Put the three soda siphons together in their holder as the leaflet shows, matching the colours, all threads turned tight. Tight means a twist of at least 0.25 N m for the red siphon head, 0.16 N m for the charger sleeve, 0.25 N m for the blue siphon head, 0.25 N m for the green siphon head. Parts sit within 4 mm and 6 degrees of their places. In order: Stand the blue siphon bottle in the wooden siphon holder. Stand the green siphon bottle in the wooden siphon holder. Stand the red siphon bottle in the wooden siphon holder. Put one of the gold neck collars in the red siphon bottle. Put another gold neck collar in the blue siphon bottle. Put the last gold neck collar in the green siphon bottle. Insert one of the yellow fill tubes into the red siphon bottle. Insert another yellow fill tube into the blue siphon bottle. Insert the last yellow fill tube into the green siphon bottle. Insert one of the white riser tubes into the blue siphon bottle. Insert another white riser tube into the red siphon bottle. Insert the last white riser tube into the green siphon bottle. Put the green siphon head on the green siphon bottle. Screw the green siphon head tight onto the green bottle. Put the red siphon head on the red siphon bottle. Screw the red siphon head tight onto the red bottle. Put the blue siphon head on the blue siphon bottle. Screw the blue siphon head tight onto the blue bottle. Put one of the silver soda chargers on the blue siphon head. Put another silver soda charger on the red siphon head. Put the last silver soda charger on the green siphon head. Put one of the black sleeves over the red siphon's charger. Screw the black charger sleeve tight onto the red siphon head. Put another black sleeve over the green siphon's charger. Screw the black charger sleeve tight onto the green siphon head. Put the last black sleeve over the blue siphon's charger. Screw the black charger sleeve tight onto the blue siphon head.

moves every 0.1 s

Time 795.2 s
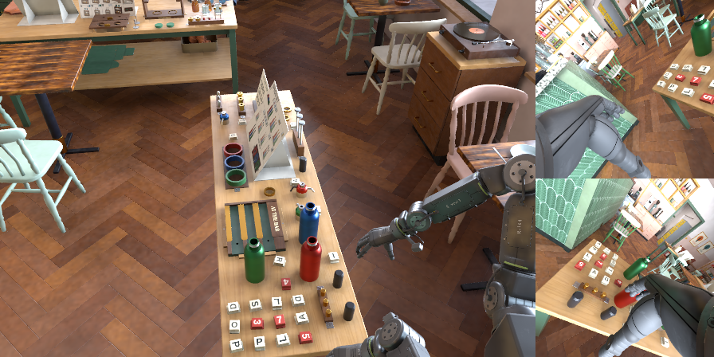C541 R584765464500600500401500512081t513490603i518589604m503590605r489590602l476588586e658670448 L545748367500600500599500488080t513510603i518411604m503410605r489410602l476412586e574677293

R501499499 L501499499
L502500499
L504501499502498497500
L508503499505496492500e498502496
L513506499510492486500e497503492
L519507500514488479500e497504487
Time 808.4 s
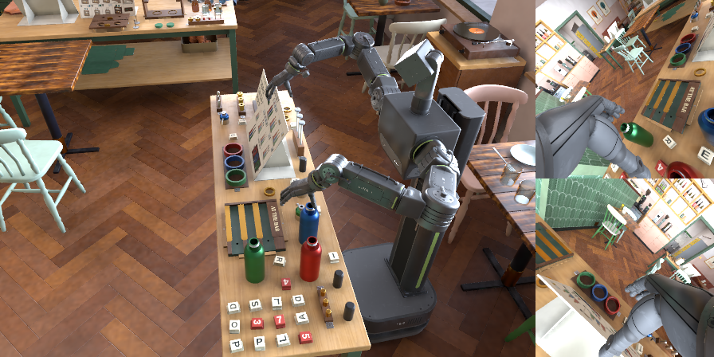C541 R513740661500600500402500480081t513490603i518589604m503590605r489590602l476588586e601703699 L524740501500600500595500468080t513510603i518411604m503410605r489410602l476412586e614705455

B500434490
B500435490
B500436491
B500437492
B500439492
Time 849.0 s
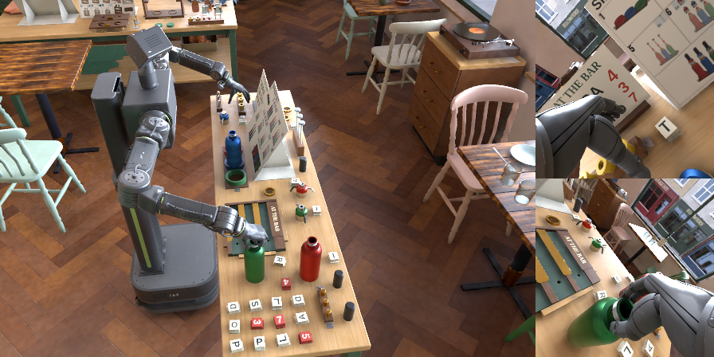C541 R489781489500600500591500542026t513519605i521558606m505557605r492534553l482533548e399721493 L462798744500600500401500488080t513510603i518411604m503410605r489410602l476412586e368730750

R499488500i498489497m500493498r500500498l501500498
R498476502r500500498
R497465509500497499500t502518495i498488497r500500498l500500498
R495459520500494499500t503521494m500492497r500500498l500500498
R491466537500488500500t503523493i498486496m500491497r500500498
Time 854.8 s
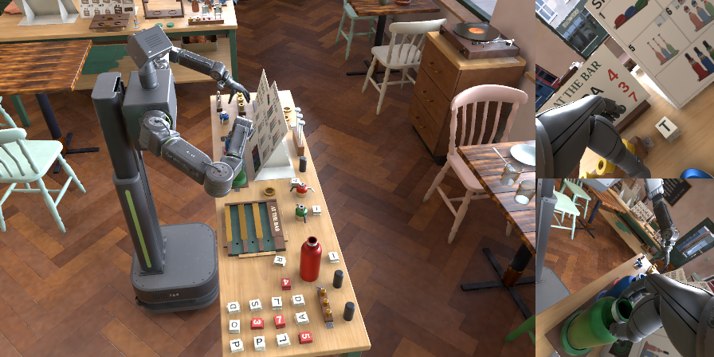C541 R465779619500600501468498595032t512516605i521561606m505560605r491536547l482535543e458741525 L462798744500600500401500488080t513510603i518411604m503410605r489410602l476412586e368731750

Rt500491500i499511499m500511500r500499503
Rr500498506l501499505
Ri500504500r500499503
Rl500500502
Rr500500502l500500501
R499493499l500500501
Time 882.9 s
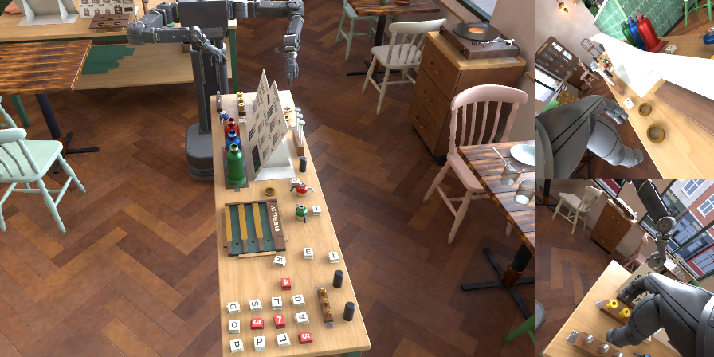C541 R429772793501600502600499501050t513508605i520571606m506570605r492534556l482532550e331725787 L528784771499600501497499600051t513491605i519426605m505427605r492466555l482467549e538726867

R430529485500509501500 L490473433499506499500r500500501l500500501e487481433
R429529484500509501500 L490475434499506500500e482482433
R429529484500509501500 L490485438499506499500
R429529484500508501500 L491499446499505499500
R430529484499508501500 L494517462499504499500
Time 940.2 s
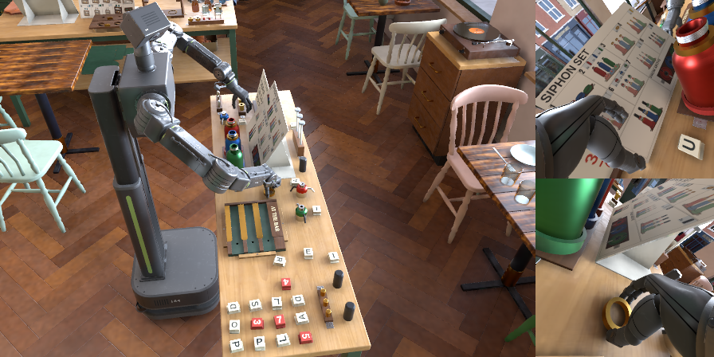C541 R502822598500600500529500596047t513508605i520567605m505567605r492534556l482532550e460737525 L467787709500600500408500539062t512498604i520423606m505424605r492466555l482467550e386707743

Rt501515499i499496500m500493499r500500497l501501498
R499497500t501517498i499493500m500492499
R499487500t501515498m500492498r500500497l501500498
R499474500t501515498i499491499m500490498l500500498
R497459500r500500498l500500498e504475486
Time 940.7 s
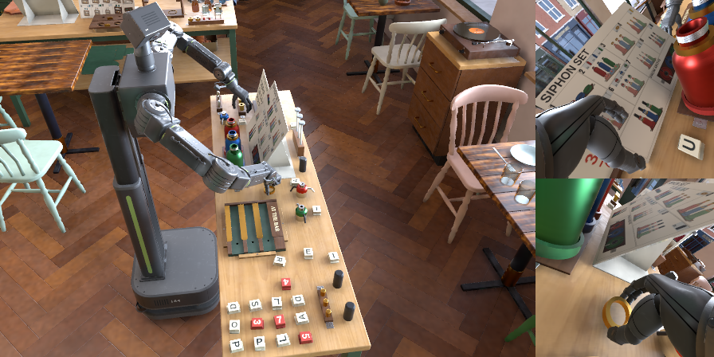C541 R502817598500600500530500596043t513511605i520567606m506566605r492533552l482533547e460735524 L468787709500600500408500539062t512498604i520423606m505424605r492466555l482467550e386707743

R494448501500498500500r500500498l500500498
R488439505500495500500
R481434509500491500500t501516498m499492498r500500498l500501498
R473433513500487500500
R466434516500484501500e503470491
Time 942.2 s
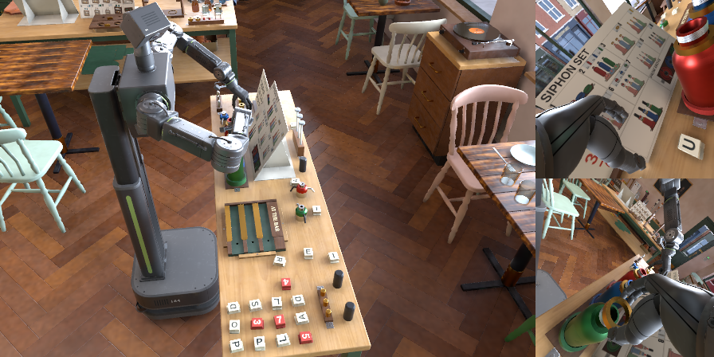C541 R465769618500600500468500595043t512511605i520567605m505566605r491535548l482535543e467713524 L467787710500600500408500539062t512498604i520423606m505424605r492466555l482467550e386707743

hold
R498500499500499500500
hold
Rt502516498r500501499
R499500500
R500501500500500501500
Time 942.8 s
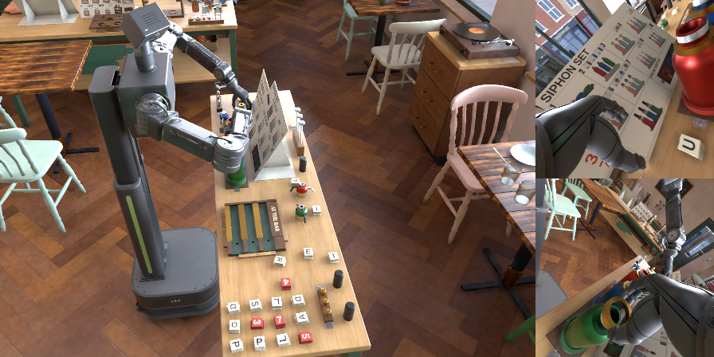C541 R464770618500600500467500594043t512511605i520567605m505566605r491536547l482535543e468713524 L467787710500600500408500539062t512498604i520423606m505424605r492466555l482467550e386707743

R500502501500500502500
R500504500
R499506500
R499508499
R499510499
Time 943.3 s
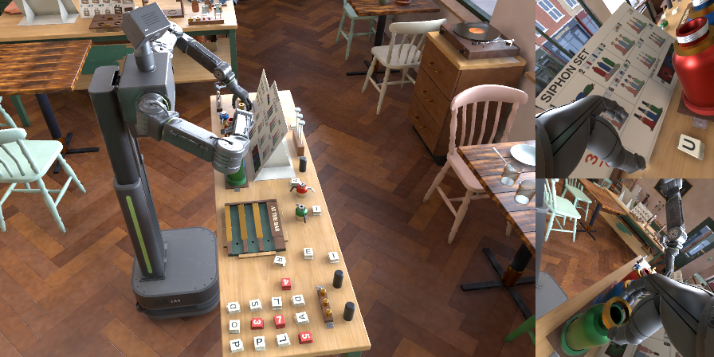C541 R465772619498600500467499594043t512511605i520567605m505566605r491536547l482535543e468715525 L467787709500600500408500539062t512498604i520423606m505424605r492466555l482467550e386707743

R499515499
R499519499
R499519499
R499517499
hold
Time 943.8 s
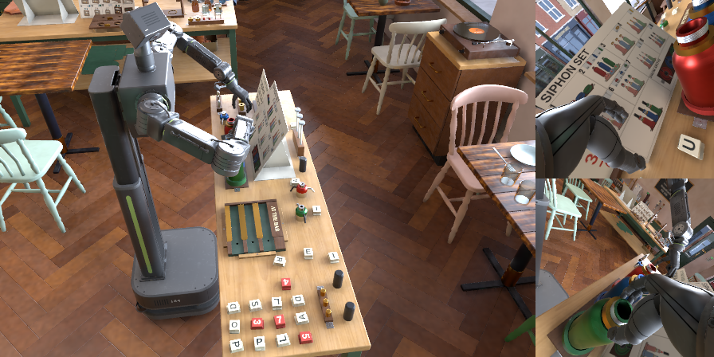C541 R465779619498600500467499594043t512511605i520567605m505566605r491536547l482535543e467718526 L467787709500600500408500539062t512498604i520423606m505424605r492466555l482467550e386707743

R499505499
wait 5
R499500498
hold
hold
hold
Rt501508499i499496499m500496499 L499501510500495500500t500494500i500504500m500505500
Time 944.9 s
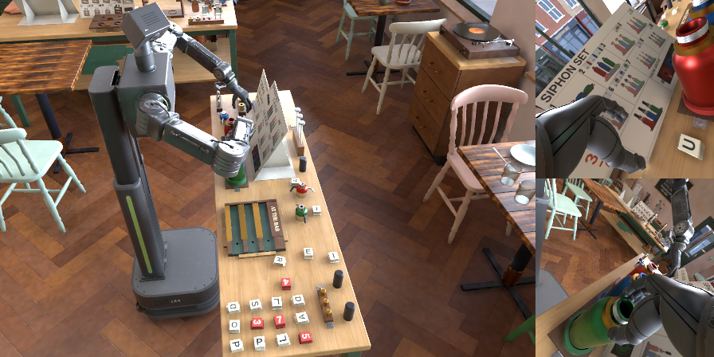C541 R465780618498600500467499594043t512511605i520567605m505566605r491536547l482535543e467719526 L467787710500600500408500539062t512498604i520424606m505424605r492466555l482467550e386707743

Rt501500500i500499500m500499500 L498504523500489500500t500490500i500509500
Rt500499500i500501500m500501500 L496507540500481500500t500495500i500509500m500505500
Rt500499500i500502500m500502500 L495510553500474500500t500496500i500503500m500505500
Rt500498500i500502500m500502500 L494511563501470500500t500499500m500501500
Rt500498500i500503500m500503500 L494512568501468500500t500494500i500502500m500502500
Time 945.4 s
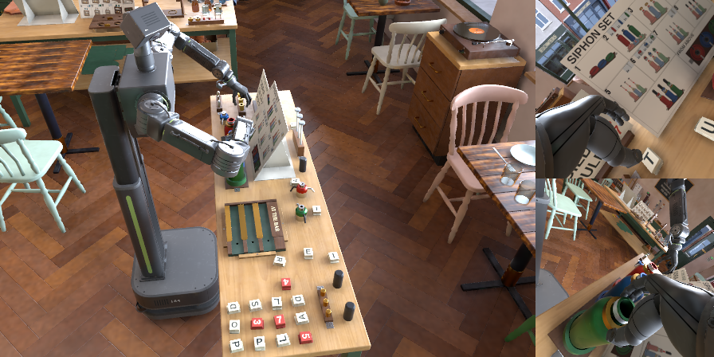C541 R464780618498600500467499594048t513508605i520569605m505568605r491536547l482535543e467719526 L466791727500600500401500511047t512490605i520431606m505430605r492466555l482467550e383706743

Rt500493500i500508500m500509500r500500502l500500501 L493512570501466500500t500499500m500503500
Rt500494500r500499503l501498503 L493512571501466499500t500497500
Rr500498506l500498504 L493513571501466499500t500501500
Rt500499500l500499502 L494512571501466500500t501500500
Rr500500503l500500501 L494512571501466500500t500501500
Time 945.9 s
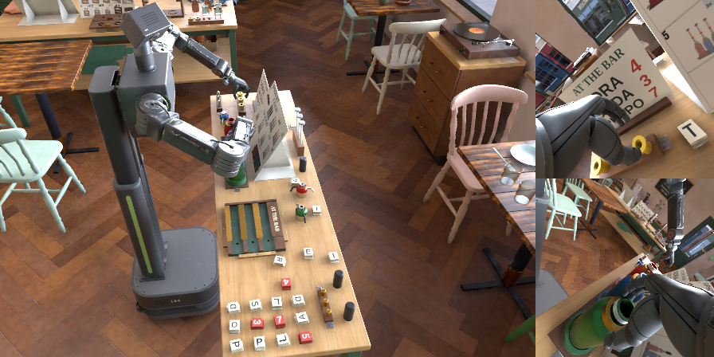C541 R464780618498600500467499594062t513502605i520577605m505576605r492534553l482533547e467719526 L464796755500600499406500466042t513488605i520434606m505434606r492466555l482467550e383707743

R499498499r500500502l500500501 L494512571501466500500
R499489498r500500502 L494512569501466500500e522509501
R499478497500501500500l500500501 L495511565501468500500e526510499
R502468491500504500500r500500501l501500501 L496508554502474499500e525509499
R505464481500508500500l501500501 L497505541502480500500
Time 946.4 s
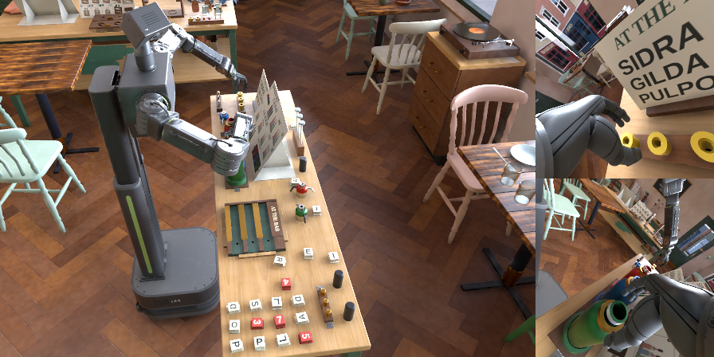C541 R465773617498600500469499595062t513502605i520577605m505577605r492534555l482533548e467716524 L463802781500600499428499431042t513488605i520434606m505434606r492466555l482467550e390710743

R510472464500516500500l500500501 L498502525
R515484450501523500500l500500502e466485451 L499500512501493500500
R518498440501527500500e456489445
R520507435500529500500
R520513435500530500500 L499499500
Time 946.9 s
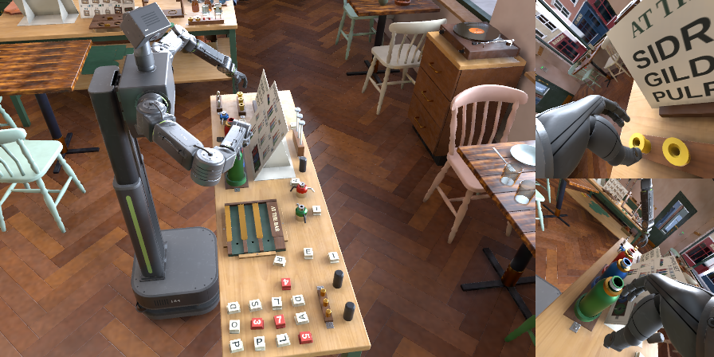C541 R471769597499600502501498600062t513502605i520577605m505577605r492534555l482533550e454711506 L462802785500600500434500425042t513488605i520434606m505434606r492466555l482467550e394711742

R520516435499530500500
R520519436499530500500
R520520436499529499500
R520520436499529499500
R520521435499529499500
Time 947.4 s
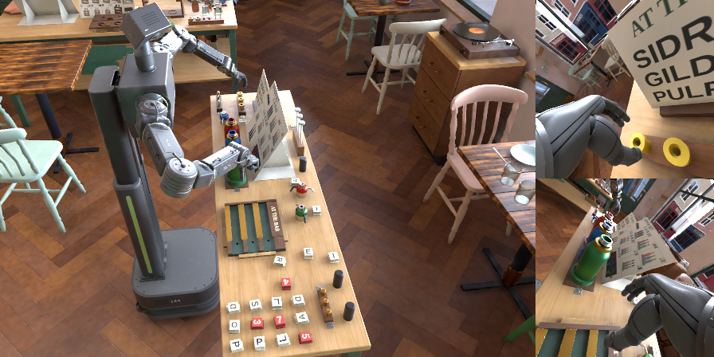C541 R480777572499600501541499591062t513502605i520577605m505577605r492534555l482533550e434710492 L462802786500600500434500425042t513488605i520434606m505434606r492466555l482467550e394711742

R520521435499530500500
R520520436499530500500
R519519438499528500500
R518518442499526499500
R515515452499522499500
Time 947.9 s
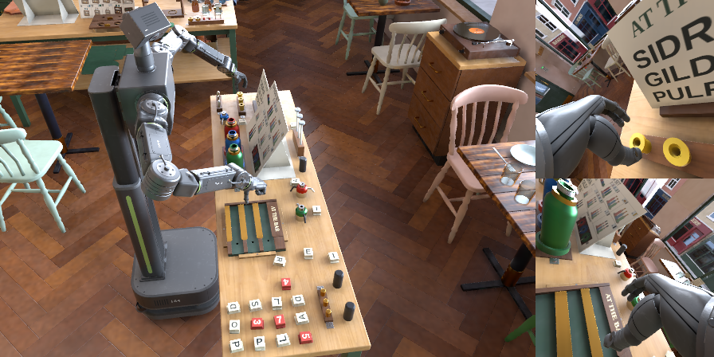C541 R488785548500600501572500569062t513502605i520577605m505577605r492534555l482533550e422708488 L462802785500600500434500425042t513488605i520434606m505434606r492466555l482467550e394711742

R511512463499517499500
R507507477
hold
R500501496500502500500
hold
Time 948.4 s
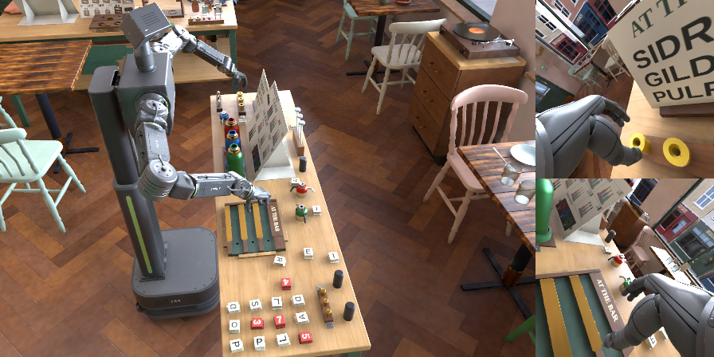C541 R490787541500600501580500560062t513502605i520577605m505577605r492534555l482533550e420707487 L463802785500600500434500425042t513488605i520434606m505434606r492466555l482467550e394711742

R499499499
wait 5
R499500500 L499499499
L499499498
hold
hold
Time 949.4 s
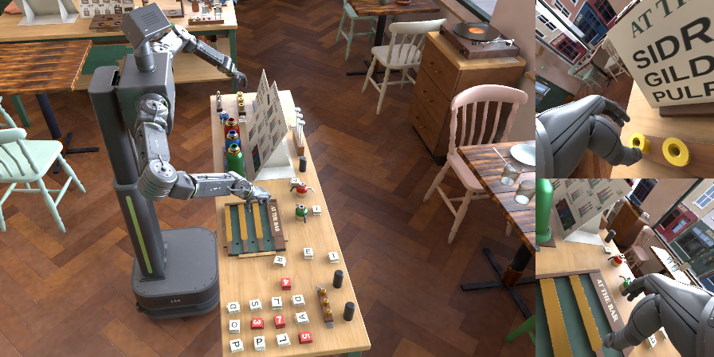C541 R490787541500600501580500560062t513502605i520577605m505577605r492534555l482533550e420707487 L463802785500600500434500425042t513488605i520434606m505434606r492466555l482467550e394711742

hold
L496505501
L493511502
L493516502
L495516501
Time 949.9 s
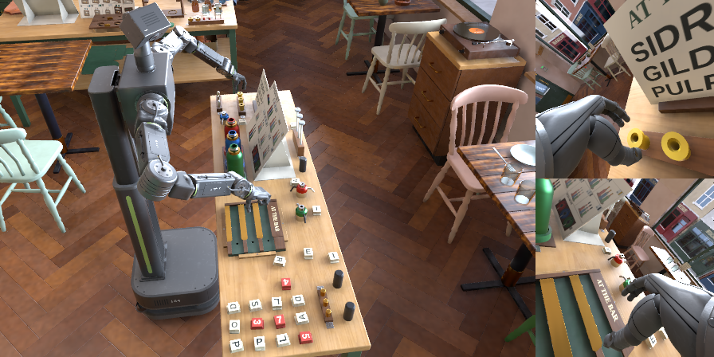C541 R490787541500600501580500560062t513502605i520577605m505577605r492534555l482533550e420707487 L461805786500600500434500425042t513488605i520434606m505434606r492466555l482467550e395712742

L497515500
L498511500t500497500i500504500m500503500
L499507500t500495500i500506500m500505500
L499503500t500495500i500506500m500506500
Lt500495500i500507500m500506500
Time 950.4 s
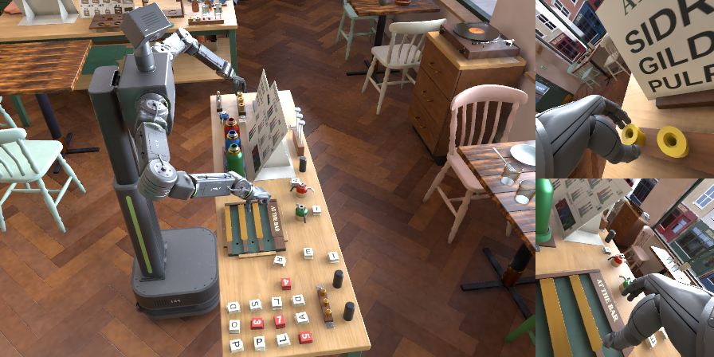C541 R490787541500600501580500560062t513502605i520577605m505577605r492534555l482533550e420707487 L461809786500600500434500425032t513484605i520440606m505439606r492466555l482467550e397715742

Lt500496500i500507500m500506500
Lt500496500i500507500m500506500
Lt500500499i500502500m500506500
Li500501499m500506500
Lt500494499i499505499m500502499
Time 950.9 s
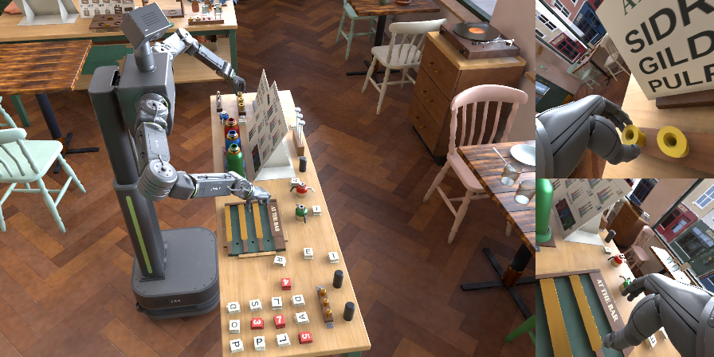C541 R490787541500600501580500560062t513502605i520577605m505577605r492534555l482533550e420707487 L461809786500600500434500425026t512484604i520445606m505446606r492466555l482467550e397715742

Lt501487498i499508498m500503498r500500498l500500498
L499498499t501486498i499508498m500503498l501500498
L499487499t501488498m500504498r500500497
L499474499l501500498
L499459499t501488498m499505498r500500498
